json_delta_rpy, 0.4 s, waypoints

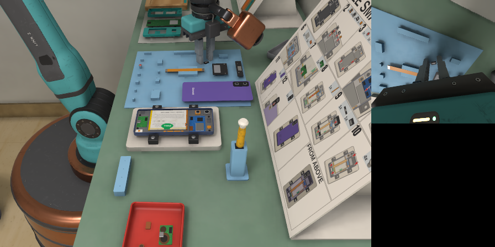R 408 72 876, 0 0 -100, 60 80 0, 20. Camera 679 -702 1364, -30 69 -66, 93 37 -3

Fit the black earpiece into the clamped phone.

{"arm": {"position": {"x": 0.4, "y": -0.3, "z": -0.9}, "grip": 0.09}}
